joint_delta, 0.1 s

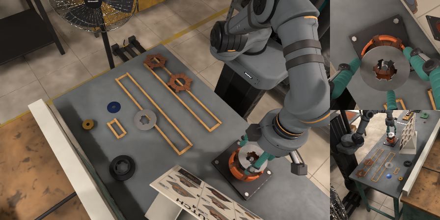R joints 0 -59 28 84 -22 80 106, 421 338 120, 0 1 -100, 94 35 0, 86. Torso joints 707. Base. Camera 787 338 752, -34 -39 -85, -79 62 3

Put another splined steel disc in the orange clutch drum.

R509488515517514460520490
